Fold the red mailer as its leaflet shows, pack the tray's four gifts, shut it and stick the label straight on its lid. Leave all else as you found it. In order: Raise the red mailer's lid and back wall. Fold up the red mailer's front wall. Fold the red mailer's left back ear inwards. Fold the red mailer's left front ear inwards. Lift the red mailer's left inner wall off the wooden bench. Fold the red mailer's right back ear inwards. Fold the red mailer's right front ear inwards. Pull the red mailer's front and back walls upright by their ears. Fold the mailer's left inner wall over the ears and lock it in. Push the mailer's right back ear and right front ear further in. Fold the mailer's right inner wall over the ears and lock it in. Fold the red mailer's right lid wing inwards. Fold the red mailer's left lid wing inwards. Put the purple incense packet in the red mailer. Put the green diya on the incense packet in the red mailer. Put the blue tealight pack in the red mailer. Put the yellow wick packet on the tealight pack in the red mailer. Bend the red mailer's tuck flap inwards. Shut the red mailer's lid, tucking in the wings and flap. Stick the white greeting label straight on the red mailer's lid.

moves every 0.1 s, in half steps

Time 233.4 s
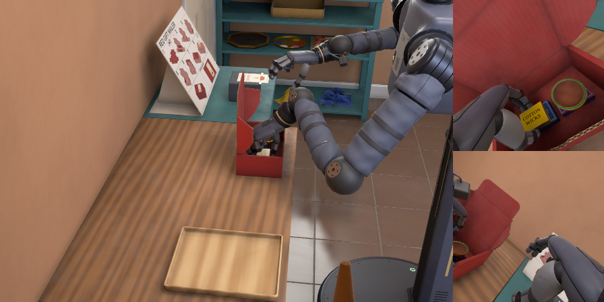C531 R548699700444582487420443482076t515501624i523592625m506592625r490540566l479539559e666673746 L529731635501600500599499488035t514478624i523429626m506429625r490457556l478458551e574697555

hold
hold
Lt502478494i499511497m500510497l500500501e493494497
Lt504464487i498519494m500517494r500500501e473476489
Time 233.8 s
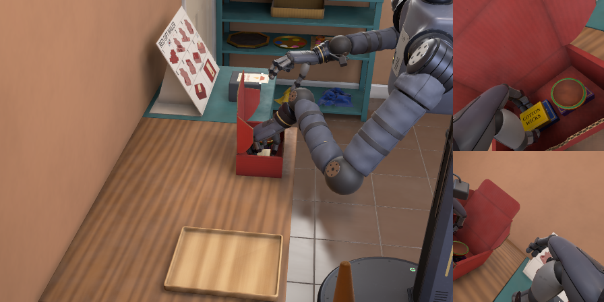C531 R548699700444582487420443482076t515501624i523592625m506592625r490540566l479539559e666673746 L529731635501600500599499488034t514478624i523429625m506429625r490457556l478458551e573697554

Lt505456481i498524492m499522492e454458484
Lt505456481r500500499e449450484
L500500500l501500499e450448488
Lt506456480m499522491e453446491
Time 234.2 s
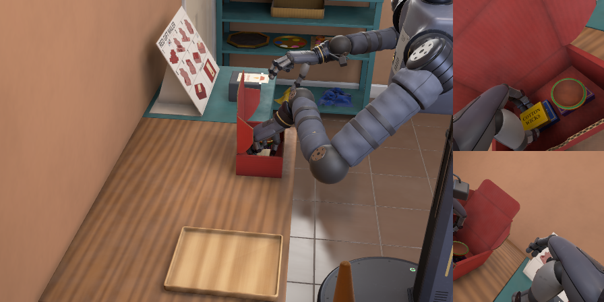C531 R548699700444582487420443482076t515501624i523592625m506592625r490540566l479539559e666673746 L529731635501600500599499488032t514477624i524430625m506429625r490457556l478458551e563687551

Le455444495
Lt504470490i498516496m500515495e463450498
Lt501493499i499504499m500504499
Lt500501500i500499500m500499500l500500501
